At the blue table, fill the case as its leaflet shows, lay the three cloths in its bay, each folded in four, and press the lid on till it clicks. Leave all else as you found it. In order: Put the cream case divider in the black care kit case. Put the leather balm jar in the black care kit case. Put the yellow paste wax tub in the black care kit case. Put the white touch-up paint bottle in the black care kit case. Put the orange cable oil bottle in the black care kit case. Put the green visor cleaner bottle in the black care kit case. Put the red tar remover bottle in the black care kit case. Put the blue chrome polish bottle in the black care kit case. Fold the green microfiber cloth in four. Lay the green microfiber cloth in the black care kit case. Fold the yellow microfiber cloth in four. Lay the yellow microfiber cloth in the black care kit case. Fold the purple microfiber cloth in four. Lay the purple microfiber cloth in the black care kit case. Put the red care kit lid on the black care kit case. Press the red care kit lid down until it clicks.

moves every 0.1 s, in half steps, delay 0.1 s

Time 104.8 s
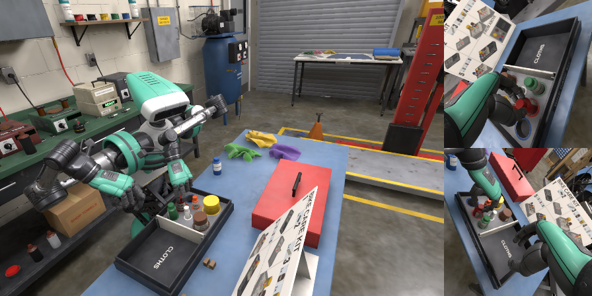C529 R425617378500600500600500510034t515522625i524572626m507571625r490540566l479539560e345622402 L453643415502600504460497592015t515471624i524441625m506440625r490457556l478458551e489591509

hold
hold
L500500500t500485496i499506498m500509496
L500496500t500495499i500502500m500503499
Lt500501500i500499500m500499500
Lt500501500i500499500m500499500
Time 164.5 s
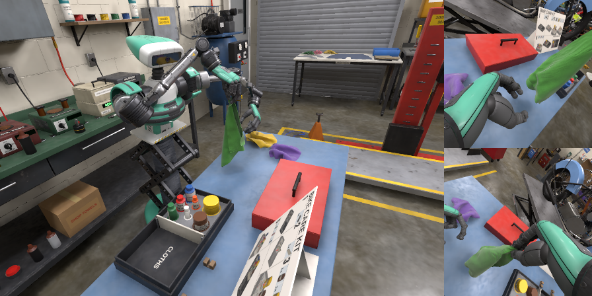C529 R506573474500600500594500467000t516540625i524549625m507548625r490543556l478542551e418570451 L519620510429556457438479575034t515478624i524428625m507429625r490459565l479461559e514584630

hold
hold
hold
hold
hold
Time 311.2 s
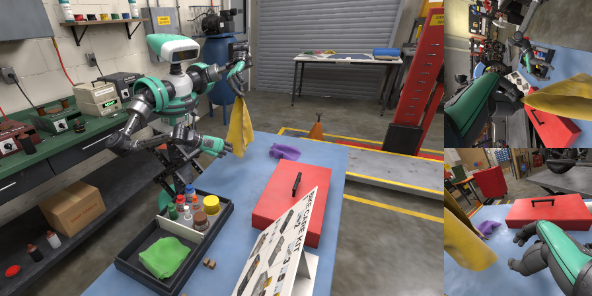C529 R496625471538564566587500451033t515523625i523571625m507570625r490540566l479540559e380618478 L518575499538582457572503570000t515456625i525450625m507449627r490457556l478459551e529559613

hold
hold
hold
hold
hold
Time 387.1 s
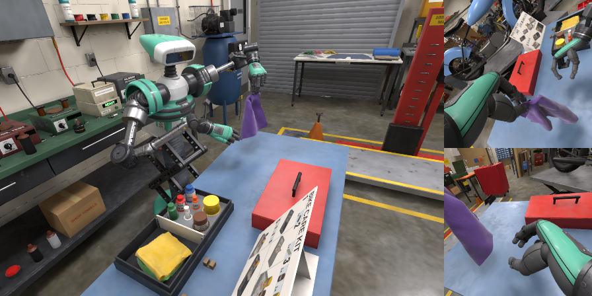C529 R505625498536567565587500451028t515525624i524568625m506569625r490540566l479539559e389626464 L536582530502599487482513597001t517466625i524450626m507451626r490457556l478458551e524563640

hold
hold
hold
hold
hold
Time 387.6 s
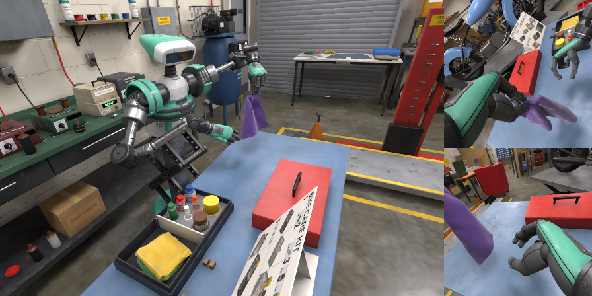C529 R505625498536567565587500451028t515525624i524568625m506569625r490540566l479539559e389626464 L536582530502599487482513597001t517466625i524450626m507451626r490457556l478458551e524563640

hold
hold
hold
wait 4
R500498500500498500500 L498498501497502499500
R503498501 L498498501497506499500
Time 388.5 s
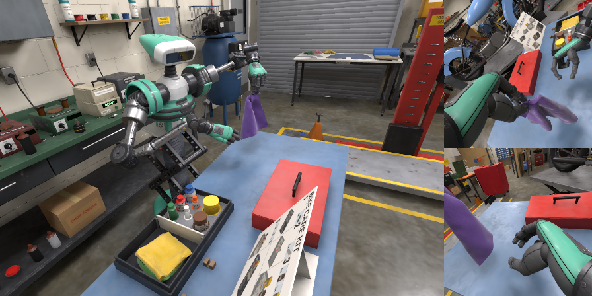C529 R505625498536567565587500451028t515525624i524568625m506569625r490540566l479539559e389626464 L536582530502599487482514597001t517466625i524450626m507451626r490457556l478458551e524563640

R507496502502496499500 L496498501500510500500
R510494503502494499500 L496498501500512500500
R511494502502490499500 L496498501500516500500
R513494502502488499500 L495498504500518500500
R516494503502488499500 L493498505501522502500
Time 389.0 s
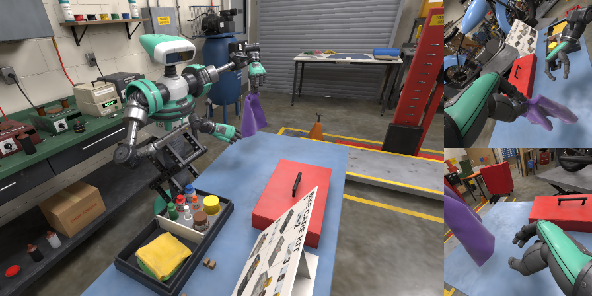C529 R508624499532566568590501457028t515525624i524568625m506569625r490540566l479539559e392626464 L535582530501599486493514599001t517466625i524450626m507451626r490457556l478458551e525564640

R518492502502488499500 L492498503501524502500
R518492502502488499500 L492498503500524500500
R518490502502488499500 L492498503500524500500e502502495
R518490504502486499500 L492498503500524500500e502498493
R517492505502486499500 L492498503500524500500
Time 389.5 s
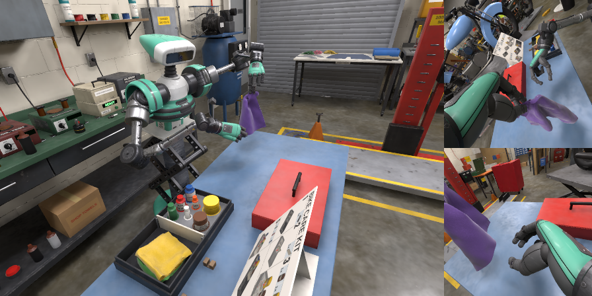C529 R512622499525565572594501467028t515525624i524568625m506569625r490540566l479539559e399627464 L533581531498599486515514598000t518466625i524450626m507451626r490457556l478458551e526565638

R518492502502488499500 L493498505500524500500
R518490502502488499500 L492496503500524500500
R516492503503486501500 L492498503500524500500
R517492505502486499500 L492498503500522500500
R518492504502488499500 L493498505500522500500
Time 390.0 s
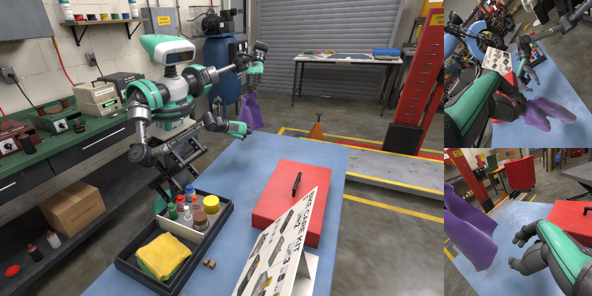C529 R517620500515563576598501480028t515525624i524568625m506569625r490540566l479539559e408626465 L531581532495599487536514592000t517465625i524451625m507453626r490457556l478458551e527566635

R518492504504488499500 L491496505501524502500
R518492502504488499500 L492498503501524502500t501467486
R518492502502488499500 L492498503500524500500
R518490502502486499500 L492498503500524500500
R517490505502486499500 L492498503500524500500
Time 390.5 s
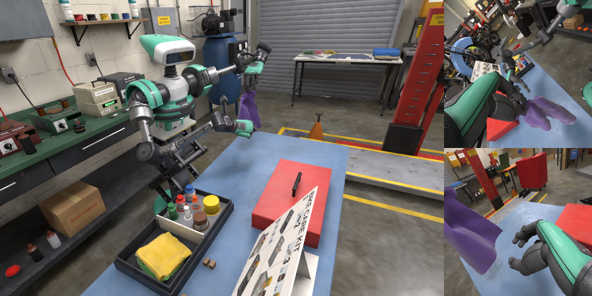C529 R521618501507561579600501491028t515525624i524568625m506569625r490540566l479539559e417625466 L529580533492599488555514582000t517465625i524451625m507453625r490457556l478458551e528568631

R517492505502488499500 L492498503500524500500e502496482
R518492504502488499500 L492496503502524499500e501492480
R518492502502488499500 L492496503502524499500
R517492505502486499500 L492498503500524500500
R518492504502486499500 L492498503500524500500
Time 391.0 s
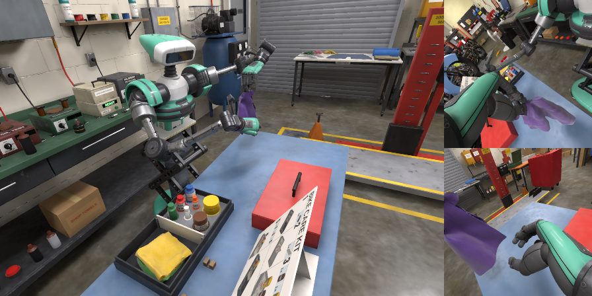C529 R526615502497559580600500503028t515525624i524568625m506569625r490540566l479539559e426622468 L527580534490599491573514567000t517465625i524451625m507453625r490457556l478458551e529567625

R518492504503488501500 L493498505500522500500
R516492503502488499500 L492498503500522500500
R514492503502490499500 L492498503500520500500
R511494502502492499500 L492498503500518500500
R510494503502492499500 L494498502500514500500
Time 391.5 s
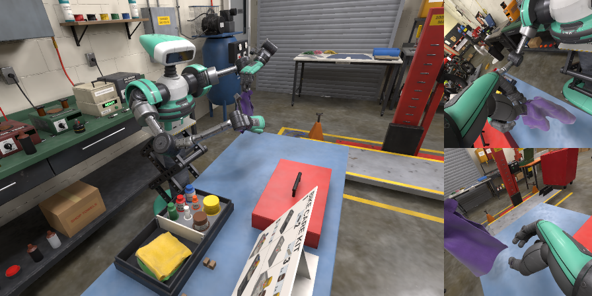C529 R530614503488558581599500515028t515525624i524568625m506569625r490540566l479539559e434618471 L525580534488599492585514551000t518465625i524451625m506453625r490457556l478458551e530568620

R507496502500494500500 L496498501500510500500
R505496502500496500500 L498500501502506499500
hold
hold
hold
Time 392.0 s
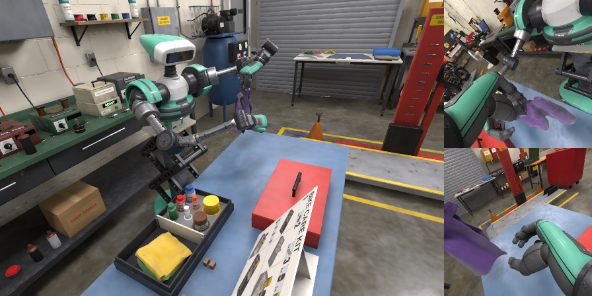C529 R531613503485557581598500519028t515525624i524568625m506569625r490540566l479539559e438616472 L524580535488599494588514546000t518465625i524451625m506453625r490457556l478458551e530568617

hold
hold
hold
hold
hold
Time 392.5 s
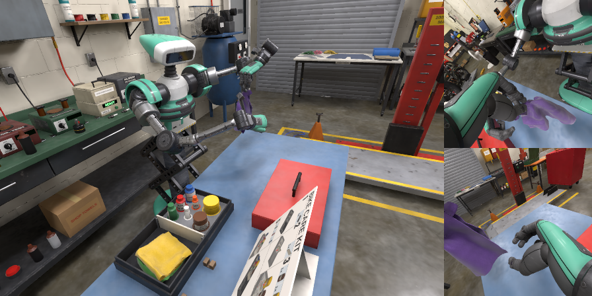C529 R531613503485557581598500519028t515525624i524568625m506569625r490540566l479539559e438616472 L524580535488599494588514546000t518465625i524451625m506453625r490457556l478458551e530568617

hold
R500500500
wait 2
R499500504500498500500
R501502508500496500500
R505504513500492500500
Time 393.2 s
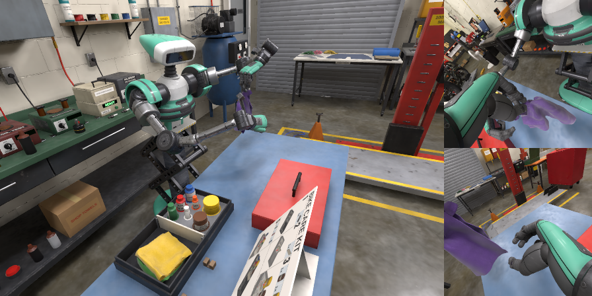C529 R531613503484557580598500519028t515525624i524568625m506569625r490540566l479539559e438616473 L524580535488599494588513546000t518465625i524451625m506453625r490457556l478458551e530568617

R507506519500490500500
R506508523500488500500
R508508527500486500500
R508508527500486500500 L498498501
R508510529500486500500
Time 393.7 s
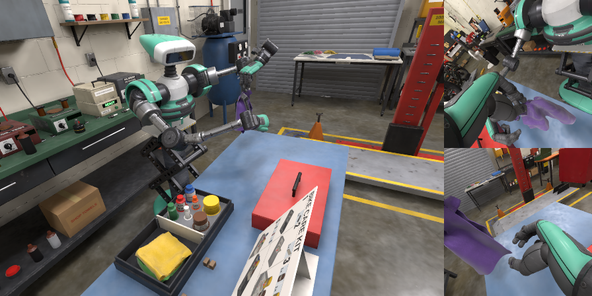C529 R533615509476557578595500530028t515525624i524568625m506569625r490540566l479539559e443614476 L524580535488599494588513546000t518465625i524451625m506453625r490457556l478458551e530568617

R504512528500486500500 L500498500498500501500
R501514527500490500500
R495516527500494500500
R493518526
R491514522
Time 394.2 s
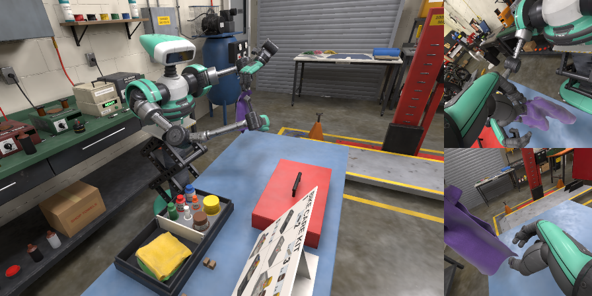C529 R533619516468557576592500539028t515525624i524568625m506569625r490540566l479539559e447614480 L524579535488599493588514546000t518465625i524451625m506453625r490457556l478458551e530568617

R492512518
R494510513
R496506508
R497504503
R498500501
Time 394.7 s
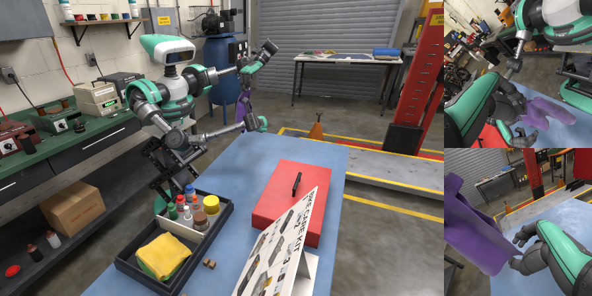C529 R532622520468557576592500539028t515525624i524568625m506569625r490540566l479539559e445618481 L524579535488599493588514546000t518465625i524451625m506453625r490457556l478458551e530568617

hold
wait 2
R500498500t500505500i500495500m500496500
R500496500
Ri500495500m500496500
Rt500504500i500495500m500496500
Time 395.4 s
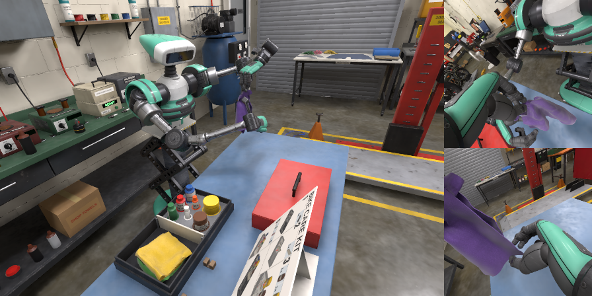C529 R532622520468557576592500539021t515529624i524564625m506565625r490540566l479539559e445618481 L524579535488599493588514546000t518465625i524451625m506453625r490457556l478458551e530568617

Rt500503500i500495500m500496500
Rt500503500i500494500m500496500
Rt500504500i500494500m500495500
Ri500494500m500496500
Rt500504500i500494500m500495500
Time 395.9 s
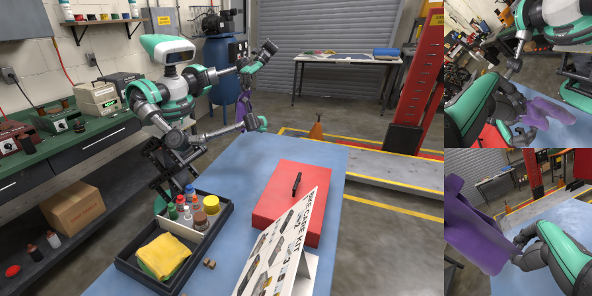C529 R532622520468557576592500539009t515534624i524556626m506559625r490540566l479539559e445618481 L524579535488599493588514546000t518465625i524451625m506453625r490457556l478458551e530568617

Rt499504500i499495500m500495500
Rt499504500m500495500
Rt500504500i500494498m500495500
Rt500505500m500495500
Rt500506500m500495500
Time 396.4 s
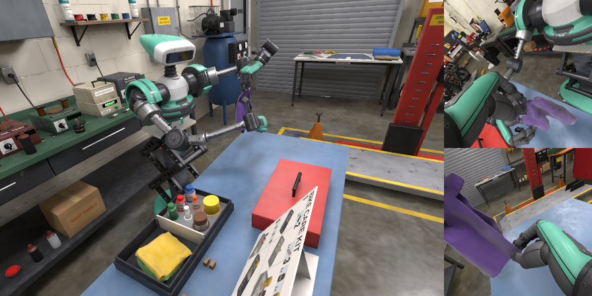C529 R532622520468557576592500539000t515538625i524550625m506553626r490540566l479539559e445618481 L524579535488599493588514546000t518465625i524451625m506453625r490457556l478458551e530568617

Ri499498499
Rt501514495i497495498m499493496r500500499l500500499
Rt503525490i495489496m499488493r500500497l500500497
Rt504532484i494485493m498484490
Rr500500497
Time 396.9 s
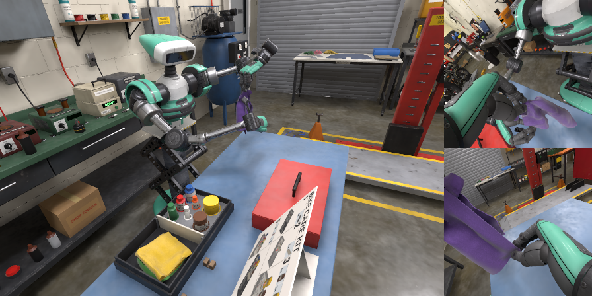C529 R532622520468557576592500539000t515539625i524549625m508552627r490540565l479539558e445618481 L524579535488599493588514546000t518465625i524451625m506453625r490457556l478458551e530568617

Rr500500497l501501498
Ri493488494r500500497l501501498
Rm497483491r500500497l501501498
Rr500500497l500500498
Rl500500498
Rr500501497l500500498
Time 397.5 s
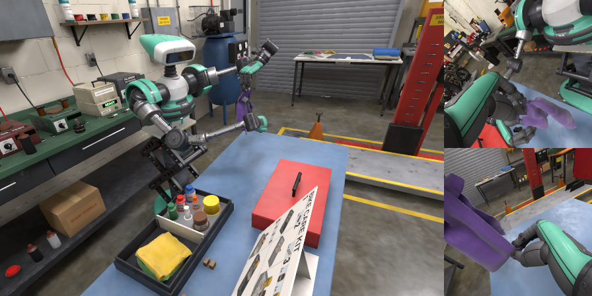C529 R532622520468557576592500539000t515540625i526547624m507552626r490540559l479540553e445618481 L524580535488599493588514546000t518465625i524451625m506453625r490457556l478458551e530568617

Rl500501498
hold
Rr499501499
Rl500501499
Rr500501499
Rr500502499
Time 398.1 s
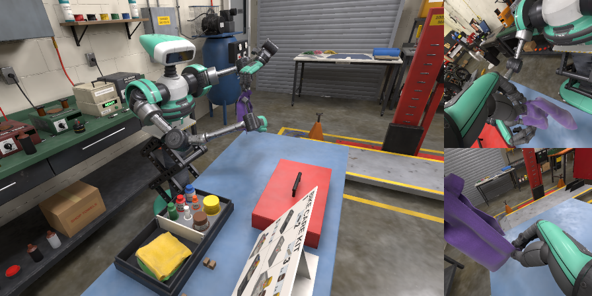C529 R532622520468557576592500539000t515540625i526547624m507552626r490541557l478542551e445618481 L524580535488599493588514546000t518465625i524451625m506453625r490457556l478458551e530568617

R498498501497500499500
R497496499497502499500 L501502502502498499500
R496494495496504499500 L501504502503494501500
R493490492493506498500e487496481 L503506503503488503500
R490484489491506499500 L506508504505486502500e499498515
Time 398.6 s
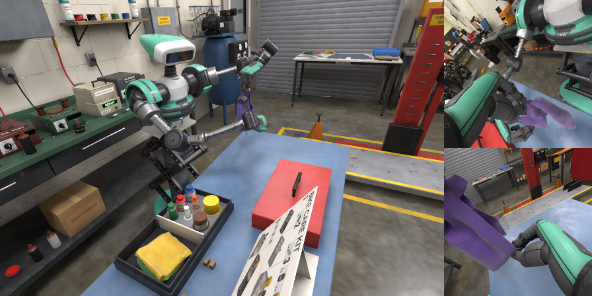C529 R531621519470559575593500537000t515540625i526546624m507552626r490543556l478542551e444618480 L525580535487599494586514549000t518465625i524451625m506453625r490457556l478458551e530568618

R486482486489508498500 L508510504507482502500e497496520
R486482484489510498500 L508512504508478504500
R483478483486510497500 L510514505508476504500
R483478483484512497500 L511516507508476504500
R483476483484512497500 L510516505508474504500
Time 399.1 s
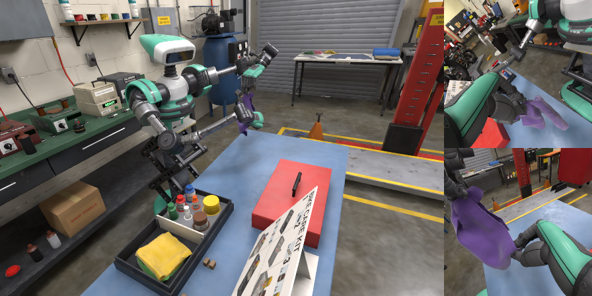C529 R528616515478568570596502529000t515540625i526546624m507552626r490543556l478542551e439616474 L527584536485599498575512565000t517465625i524451625m506453625r490457556l478458551e530568622

R482478481486510497500 L510516505508474504500
R482478481486510497500 L511514507510474503500
R483476483484512497500 L511514507510474503500
R483476483484512497500 L510514505508476504500
R483476483485510499500 L510516505508476504500
